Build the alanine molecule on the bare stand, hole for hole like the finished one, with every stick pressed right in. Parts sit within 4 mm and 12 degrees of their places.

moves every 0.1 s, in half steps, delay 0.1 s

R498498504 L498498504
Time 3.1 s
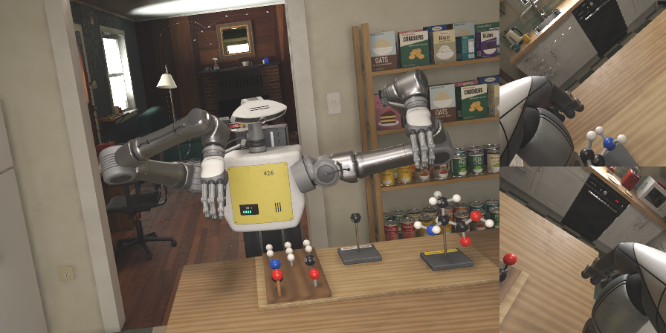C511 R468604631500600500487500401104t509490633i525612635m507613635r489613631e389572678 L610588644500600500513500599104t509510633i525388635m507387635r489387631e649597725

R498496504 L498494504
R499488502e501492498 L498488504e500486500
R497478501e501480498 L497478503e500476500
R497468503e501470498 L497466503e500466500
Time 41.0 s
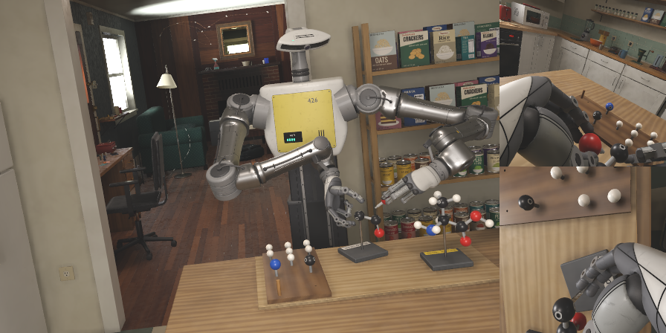C511 R569630671562529427455589498060t512513634i526589636m507589636r489543571e467599698 L592618656429561536554514583020t516468634i525431635m507432635r489454560e688580730

R540506496503514482500e537498493 L525508514471504497500t498487496e507512533
R527506495501510485500e525488490 L520506510477502498500t498487496e503510525
R519504496502508488500e518490492 L512504507485502499500t498487496e502510518
L504502506492500499500t498487496e499510508
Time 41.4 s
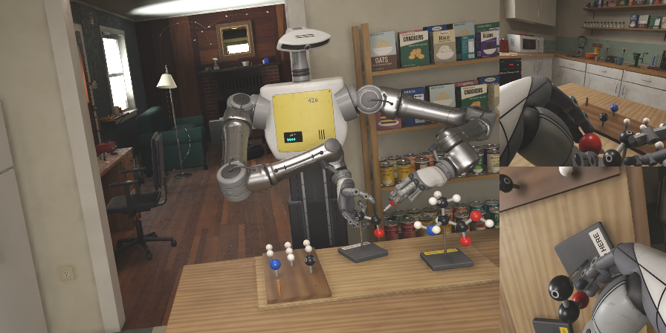C511 R577631670558523422467594503060t512513635i526589636m507589636r489543571e476600698 L598620658431568524556529577020t516468634i525431635m507432635r489454560e691582738

Lt498487496e498506499
R497498501 L499498502500500500500t498487496
Lt498487496
Lt498487496
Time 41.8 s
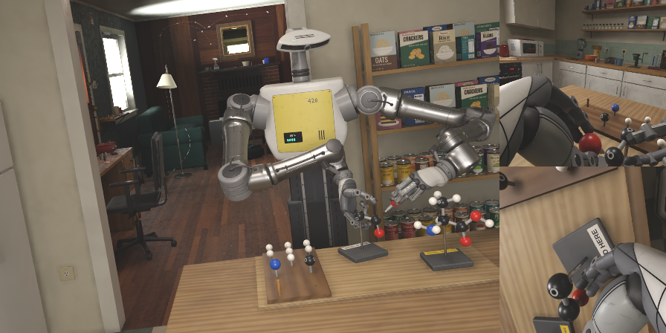C511 R577631669558523422469595504060t512513634i526589636m507589636r489543571e477600697 L599620658431569523556531577020t516468634i525431635m507432635r489454560e691583740

Lt498487496
Lt498487496
R497498503 L494498504t498487496
Lt498487496
R497498503 Lt498487496
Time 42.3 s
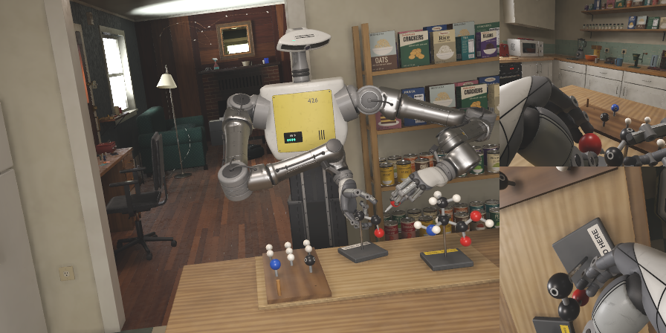C511 R577631669558523422468595504060t512513634i526589636m507589636r489543571e477600697 L598620658431569523556531577020t516468634i525431635m507432635r489454560e691583740

Lt498487496
Lt498487496
Lt498487496
R500496500 L495500502t498485496i499509497
R502496494e505484491 L492506505501500503500t498484496m499506498
R504496489e508474486 L489510506500500504500t498484496
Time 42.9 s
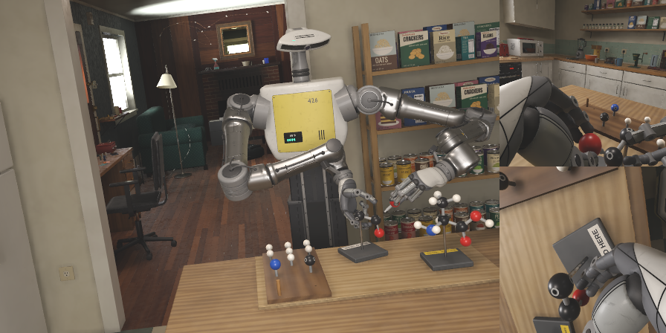C511 R578631669558523422468595504060t512513634i526589636m507589636r489543571e477600697 L598621658431568523556531577020t516468634i526431635m507432635r489454560e691583740

R508496486e508472484 L489512506500500506500t498484495
R507498488e509480488 L490510505500500504500t498484495
R505498491e507488492 L490508505501500503500t498484495
R501496496 L490504505t498485495
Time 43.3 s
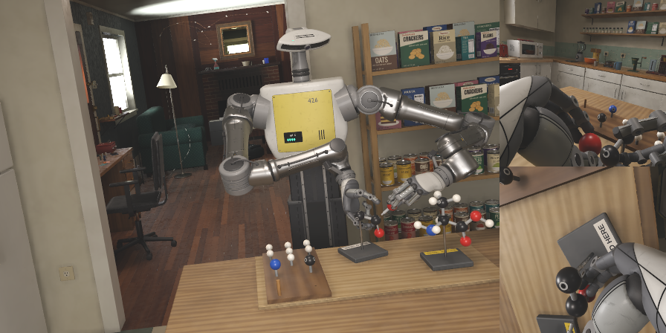C511 R579631666558523421468595504060t512513634i526589636m507589636r489543571e478595695 L596623659428566524555532577020t516467634i526431635m507433635r489454560e689587740

R500496500 L492504505t498485495
R501496503 L493502506t497485495
R503496503e507486494 L494502504t497485495
R504494501e509476488 L494502504t497485495
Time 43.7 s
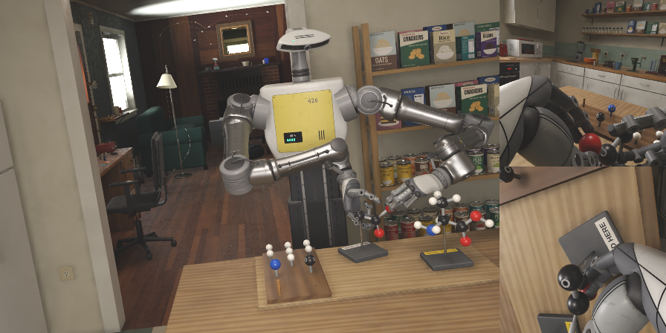C511 R580631666558523422468595505060t512513634i526589636m507589636r489543571e479594694 L594625659428565524555532577020t516468634i526431635m507433635r489454560e689588740

R504492500e509472486 L492502503t497485495
R504492501e508480490 L492502503t497485495
R504492501e507488494 L492502503t497484496
R504494501i499497500 L492504505t497484496
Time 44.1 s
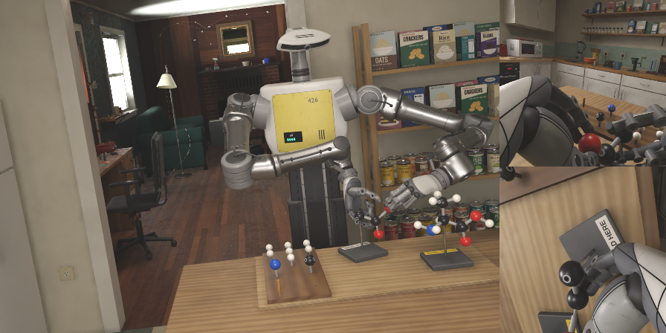C511 R581630665557523422468595505062t512513634i526592636m507590636r489543571e480589692 L594625659428565524555532577020t516468634i526431635m507433635r489454560e689589740

R502494501i499495499m499498499 Lt497484496
Rm499497499 Lt497484495
Ri499493499 Lt497484495
Ri499493500m500497500 Lt497484495
R504494501i498492500m500497500 L495502502503504503500t498476492i498513496m500509496
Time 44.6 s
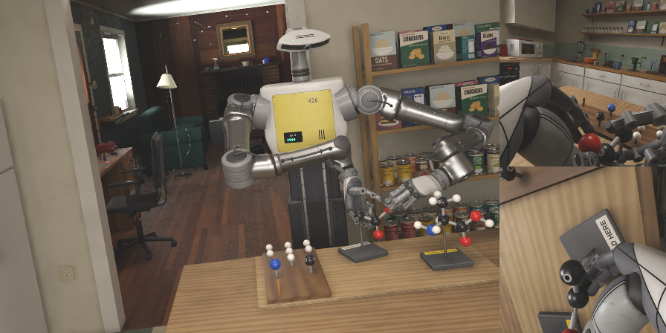C511 R581629665557524422468595505063t512513634i526593635m506590635r489543571e481589691 L593625659428565524555533577020t516468634i526431635m506433635r489454560e688589740

R506494500m500496500 L494506498510512508500t499470489i497516495m500512495
R507492498i498491500 L493508495512512509500t499469488i497516494
R509492499i498490500m500496500 L491508501t499469488
R511490500i498489500 L489508506t499469488
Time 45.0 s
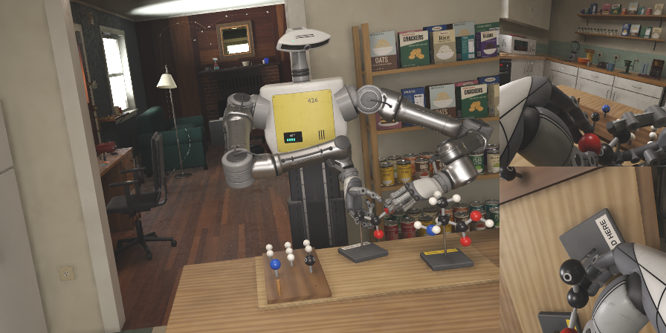C511 R581629665557524421468594505063t512513634i526593635m506590635r489543571e481588691 L593626658427561531558531575019t516468634i525432635m507433635r489454560e686593737

R513488501 L488508510t499469488
R513486501i498486500 L485508511t499469488
R513486499i497484500m501496500 L483510511502502501500t499469488
Ri497481500m501495500 Lt503468487i498515495m499514494
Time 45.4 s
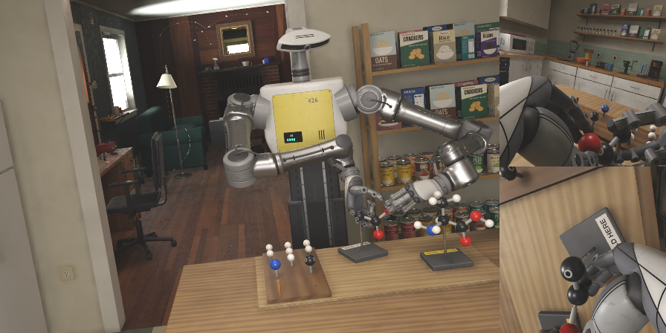C511 R582629665557525421467594506065t512513634i527596635m506590635r489543571e482588691 L593626658427561531558531575019t516468634i525432635m507433635r489454560e685594737

Ri496480500m501495500 Lt503468488
R507494498i496478500 L490506509t503468488
R500500500i495476499 L493504508t503469487
R494506500i495475499m501495500 L495502507t503469487
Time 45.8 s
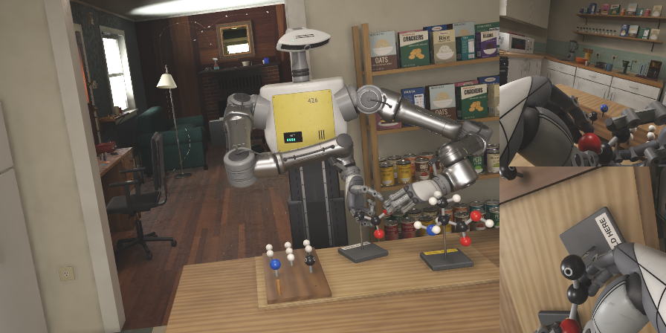C511 R582628665557525421467594506064t512513634i528596635m506590636r489543571e483588691 L592627658427560532558531575019t516467634i526432635m507433635r489454560e685594736

R489510502i496476498 L498500506t503469488
R490508503 L498498506t503469488
Ri498484497m501500500 Lt503469488
Ri499488498m500503500 Lt503469488
